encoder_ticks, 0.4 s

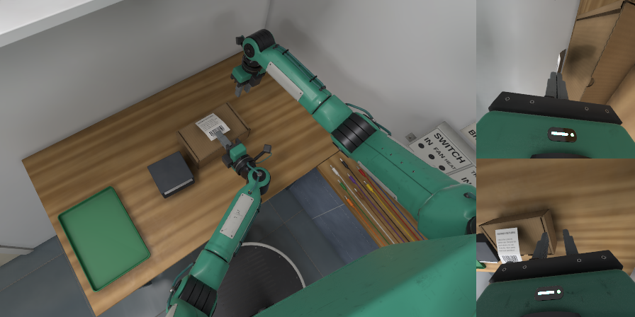R joints 47 14 -34 54 41 -90 7, 725 -205 998, -2 15 -99, 19 -97 -15, 30. L joints 15 -6 -55 70 -73 -64 3, 604 -65 984, 97 18 -17, -17 -3 -98, 0. Torso joints 905. Camera 241 116 1839, 29 -22 -93, -42 -90 8
2584,2207,1661,2667,2520,1023,2126,30,2217,1981,1417,2844,1214,1318,2082,0,905

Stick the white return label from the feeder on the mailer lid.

2584,2207,1660,2668,2520,1023,2125,30,2226,1966,1418,2822,1214,1320,2085,0,905
